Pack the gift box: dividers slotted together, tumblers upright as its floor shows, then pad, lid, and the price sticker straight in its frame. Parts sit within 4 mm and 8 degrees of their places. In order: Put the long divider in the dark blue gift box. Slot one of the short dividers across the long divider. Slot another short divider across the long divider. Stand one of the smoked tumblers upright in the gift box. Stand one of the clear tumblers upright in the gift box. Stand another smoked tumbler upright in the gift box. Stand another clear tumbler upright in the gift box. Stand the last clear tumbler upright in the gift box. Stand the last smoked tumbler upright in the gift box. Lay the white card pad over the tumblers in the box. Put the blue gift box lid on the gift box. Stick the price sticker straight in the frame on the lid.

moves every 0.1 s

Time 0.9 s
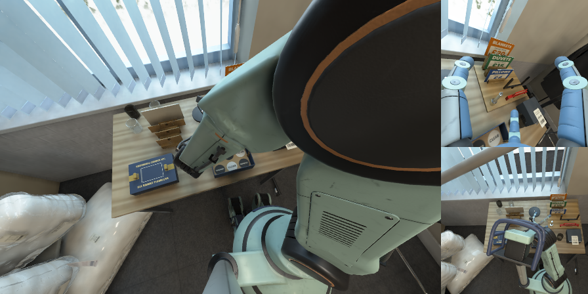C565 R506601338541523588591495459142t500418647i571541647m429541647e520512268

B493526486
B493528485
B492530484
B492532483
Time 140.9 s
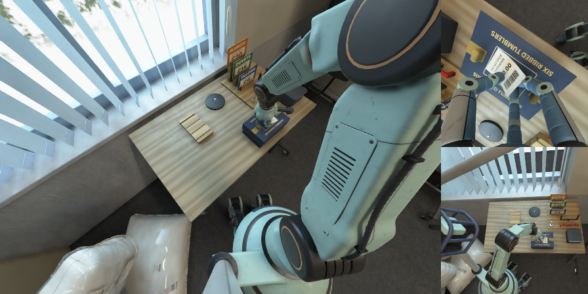C565 R551644353525595519430531435016t500472647i508505647m491505647e544517288

R500500499511505490500
R501501499509504490500
R501501500508503492500
R500501501506502495500
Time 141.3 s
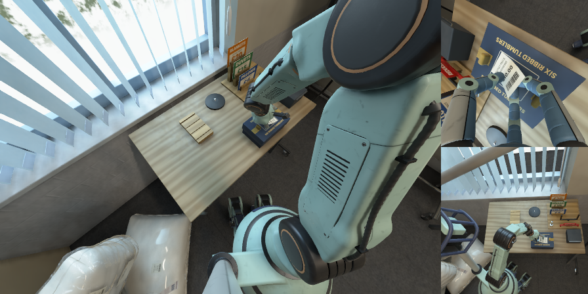C565 R551644353539587529432549445016t500472647i508505647m491505647e540517289

R500501500503502497500
R500500500501501498500
R500500500
hold
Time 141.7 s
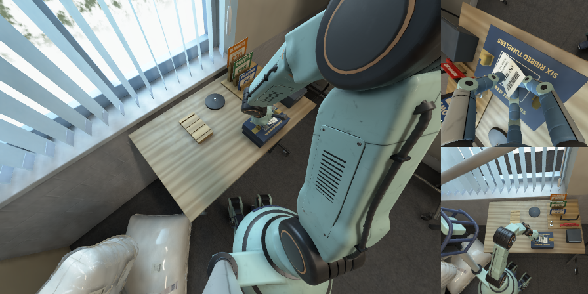C565 R551644353542585531433552447016t500472647i508505647m491505647e539518289

hold
hold
Rt500508503
hold
Rt500510501
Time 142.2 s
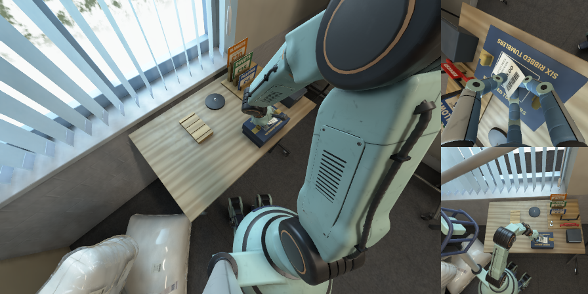C565 R551644353542585531433552447012t500478649i508505647m491505647e539518289

Rt500513498
hold
Rt500507498
hold
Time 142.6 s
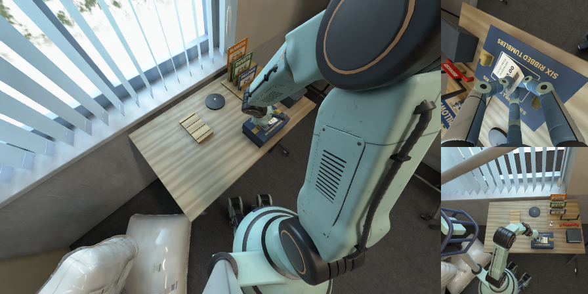C565 R551644353542585531433552447004t500489647i508505647m491505647e539518289

Rt500502499
Rt500503499
hold
Rt500503498i501499500
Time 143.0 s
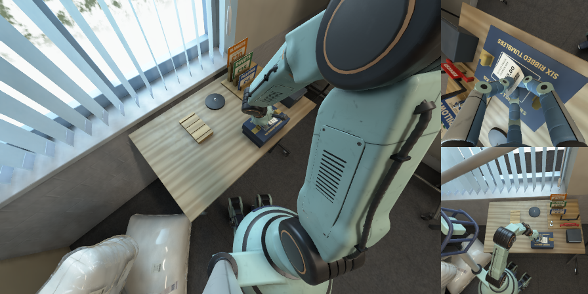C565 R551644353542585531433552447004t500490647i508506647m491505647e539518289

hold
R500499500
R500497500t500502499i502497499
R501495500500499500500t500501500m501499500
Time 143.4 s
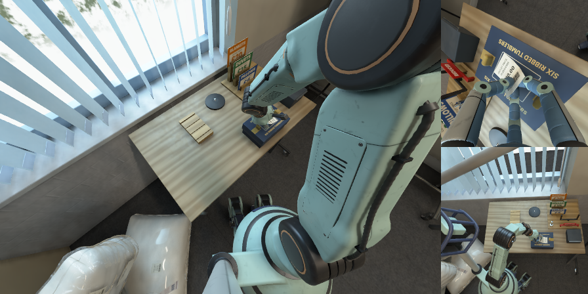C565 R551643353542585531433552447004t500491646i509505647m491505647e539518289

R501494500500497500500i502496499
R500494500500497500500t500501501
R499495500500496500500t500500501i500499501
R499497499500496500500i498501501m500499500
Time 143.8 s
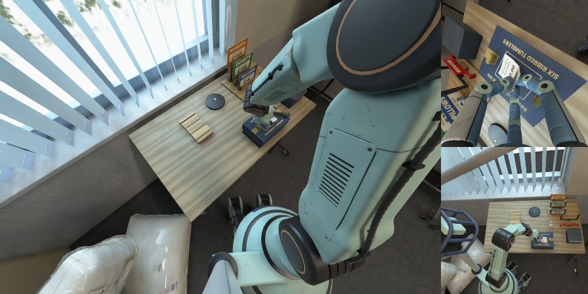C565 R551641353540585534436552444004t500490647i510503647m492505647e540516286

R499498499i496503502
R500499500500499500500t500501499i495504501
Rt500501498i494504499m500499499
R500501500t500501497i496502497m500500499
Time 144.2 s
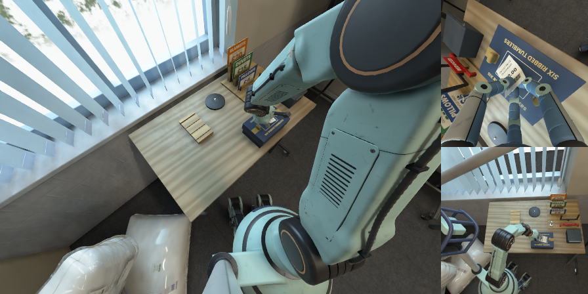C565 R551641353540585534437552443003t500491646i506508648m491504647e540515286

Ri501500498
Rt500499500i502497498
Ri503497500
Rt500499503i503497501
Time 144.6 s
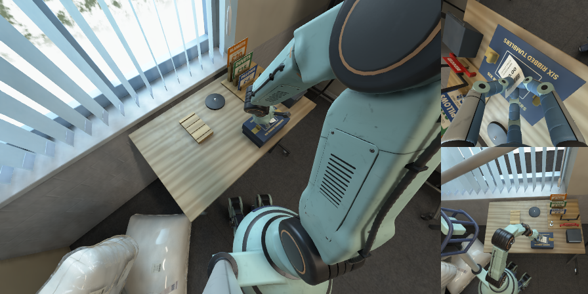C565 R551641353540585534437552443004t500490646i507506646m491505646e540515286

Rt500500503i504497502
Rt500501502i504497502
Rt500501499
Rt500501498i500499500
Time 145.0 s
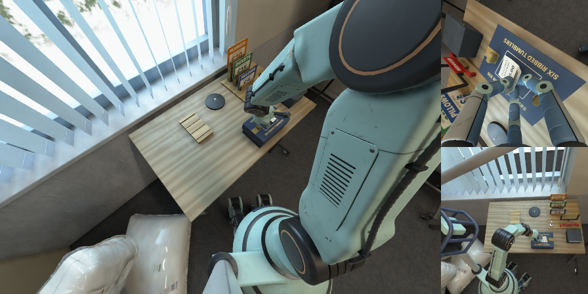C565 R551641353540585534437552443006t500490648i512503648m491505646e540515286

R500500500500498500500t500501496i497501498
R501500500500497500500t500502496i494503497
R500502500500497500500i494505497m500500501
R499504500t500501499i494505497m501500501
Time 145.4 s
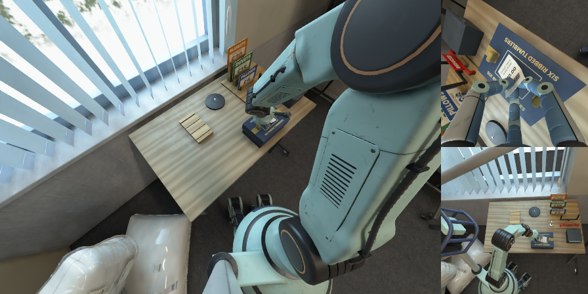C565 R551642353539585536439552440004t500491644i506507645m491505647e540515286

R499504499t500500502
R499504499t500499504i500499500
R499505498t500499502i503497501m501500499
R499505498i504496502
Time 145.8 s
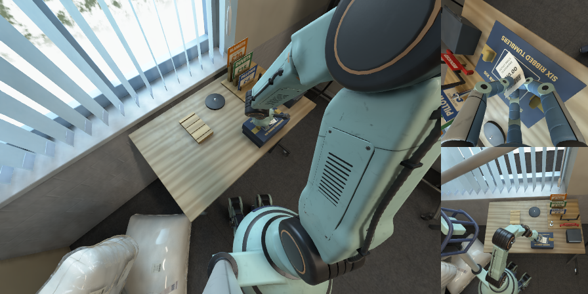C565 R551643352539585536439552440004t500490647i506508645m491505647e540516287

Ri503497502
Ri504497503
Ri504497502
Rt500501500i503497501
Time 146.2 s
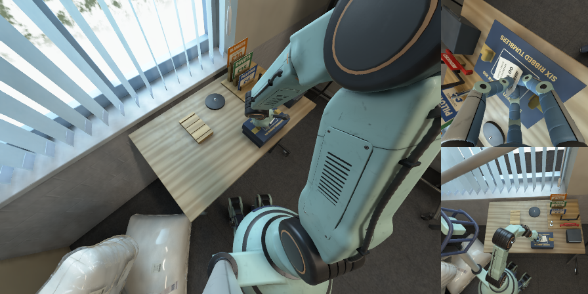C565 R551644352539585536439552440005t500490647i511504648m492505647e540516287

Ri500498500
Rt500502500i497500498
Ri494502497
Rt500502500i494505497
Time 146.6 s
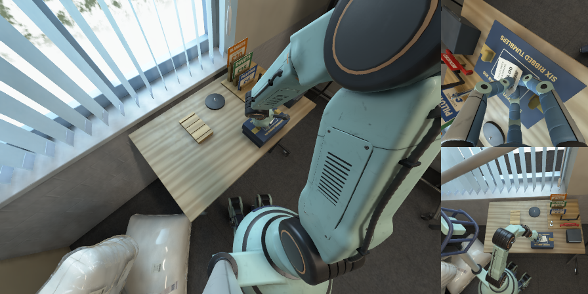C565 R551644352539585536439552440005t500491647i510504647m492506647e540516287

Ri493505497
R499500500i494503497m500499500
Rt500500499i501499500m500498500
Rt500499499i503497501m500499500
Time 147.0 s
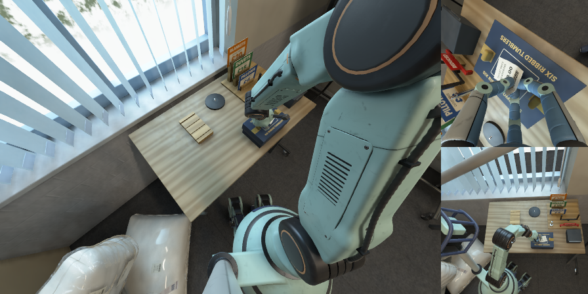C565 R551644352539585536439552440003t500491647i506508645m491505647e540516287

Rt500492498
Rt500492498
Rt500491498
Rt500487501
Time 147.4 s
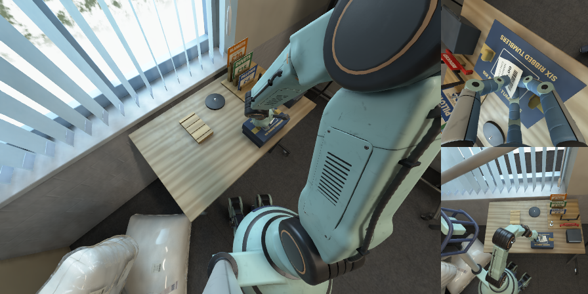C565 R551644352539585536439552440010t500482644i508506646m491505647e540516287

Rt500484502
Rt500488502
hold
hold
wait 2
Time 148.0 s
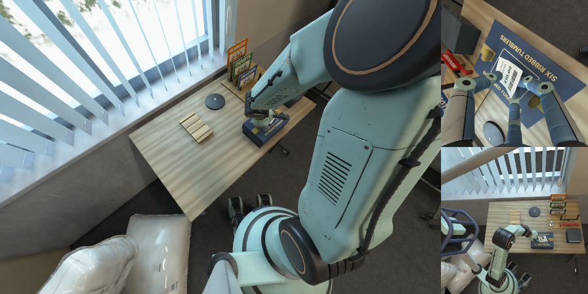C565 R551644352539585536439552440019t500468647i508506646m491505647e540516287

R500500500501499500500
R500500499501496500500
R501499499501494499500
R502499499502493498500
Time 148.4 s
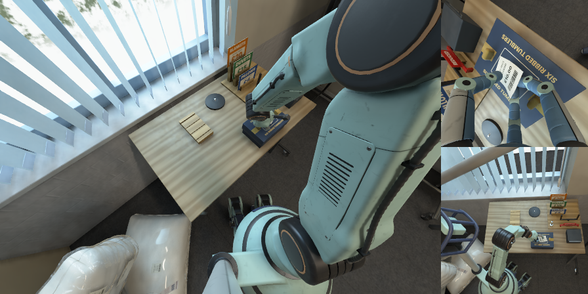C565 R551644352537585538442553439019t500468647i508506646m491505647e540516287

R502499499503492498500
R502499499503491499500
R502500499502492499500
R501500499502493499500
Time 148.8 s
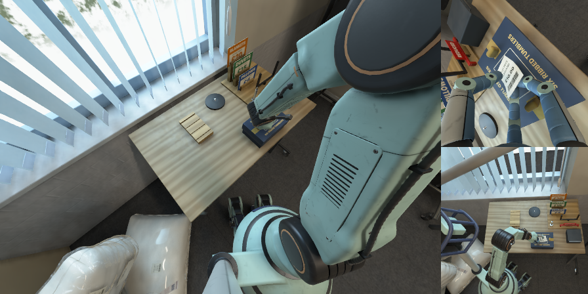C565 R551643352534582546452557434019t500468647i508506646m491505647e541515285

R501499499501495499500
R501499499501497500500
hold
R500500500500499500500
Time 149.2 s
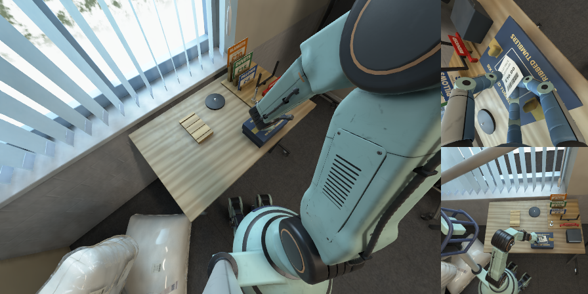C565 R552643351532581549456559432019t500468647i508506646m491505647e542514285

hold
hold
hold
Rt500505500i497497501m505497500
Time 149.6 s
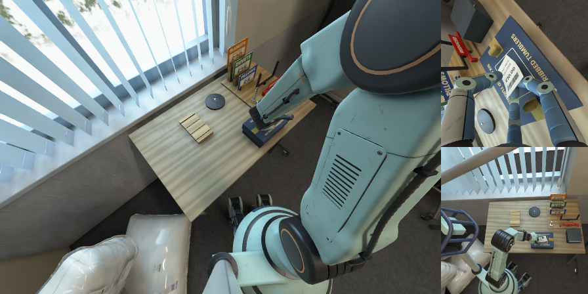C565 R552643352532581549456559432019t500468647i508505646m491505647e542514284

hold
Rt500505500i496497500
Rt500505500i496498499
Rt500505500
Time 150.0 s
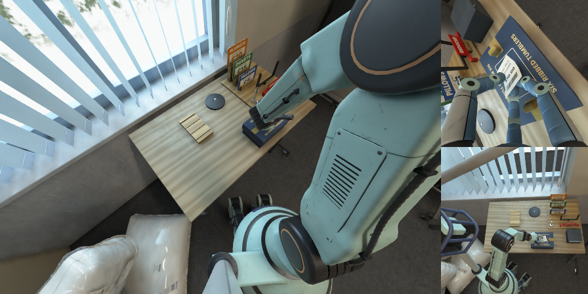C565 R552643352532581549456559432010t500475647i507503648m493503648e542514284

Rt500505500
Rt500505500
Rt500505500
Rt500505500
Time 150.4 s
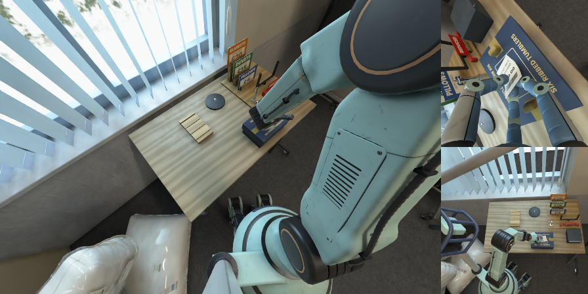C565 R552643352532581549456559432006t500481647i506503648m493502648e542514284

Rt500505500
Rt500505500
Rt500505500
Rt500505500
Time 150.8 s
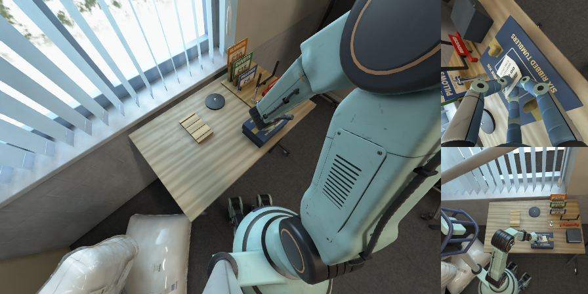C565 R552643352532581549456559432002t500487647i506503648m493502648e542514284

Rt500505500
Rt500501499m504499498
Rt500504498i492496496m509496496
Rt500505497i490495494m511495494
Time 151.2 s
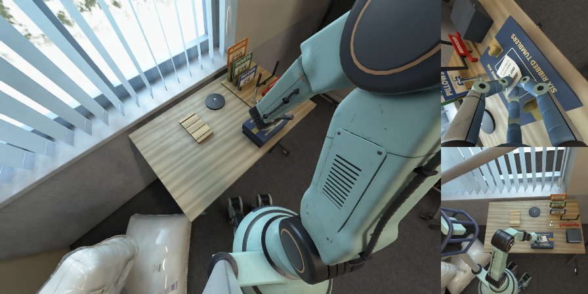C565 R552643352532581549456559432000t500488647i506503648m494502648e542514284

hold
R500499500502500499500t500506497i490495494
R500496500505500496500
R500494501508500494500
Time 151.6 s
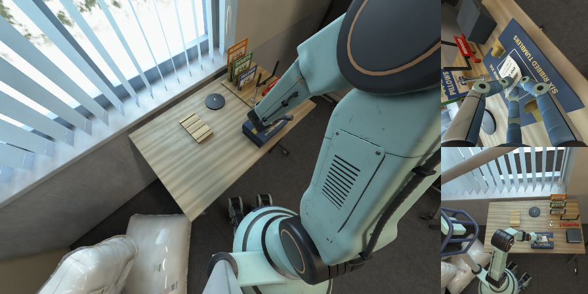C565 R552642352535577553459564435000t500489646i506502647m494502648e541515285

R500493501510500494500
R500494501510500494500
R500494501510501494500
R500495500509502494500
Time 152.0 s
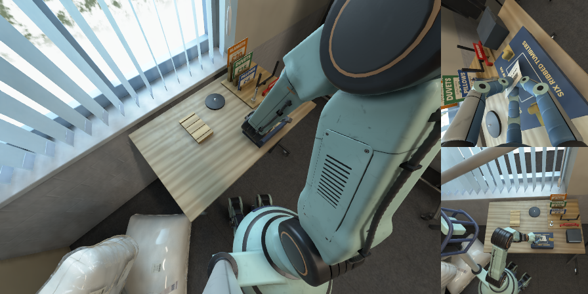C565 R552639352542565563464576445000t500489646i506502647m494502648e538516286

R500495500509504494500
R499496501507506495500
R498499501504509497500
R498501501501511498500
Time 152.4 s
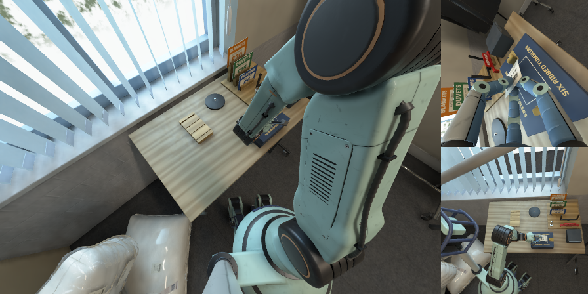C565 R552638353552557563464582456000t500489646i506502647m494502648e533519290

R498501501500511499500
R498500502501510499500
R498501501501508499500
R498501500501505499500
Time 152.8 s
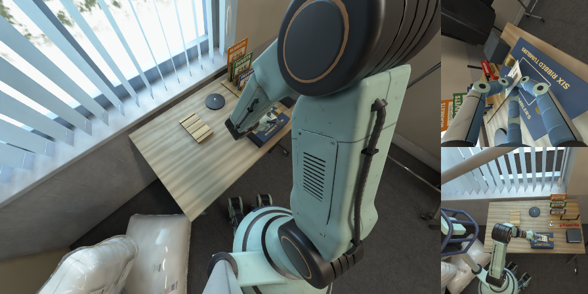C565 R551638353561556556459583462000t500489646i506502647m494502648e530522292

R500500500500502500500
hold
hold
hold
hold
